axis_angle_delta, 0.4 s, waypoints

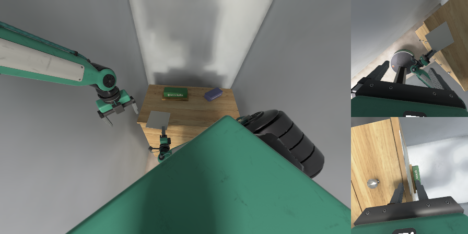R 506 -235 1, 86 -52 0, 0 1 100, 34. L 500 -47 317, 0 0 -100, 0 -100 0, 110. Camera 114 -46 744, 47 -35 -81, -60 -80 0

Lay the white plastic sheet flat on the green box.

right position: 1.1 -0.7 0.0; rotation: 0.18 0.67 0.72 0.1; gripper: 0.0
left position: 0.0 0.0 0.0; rotation: -0.64 -0.77 0.01 0.1
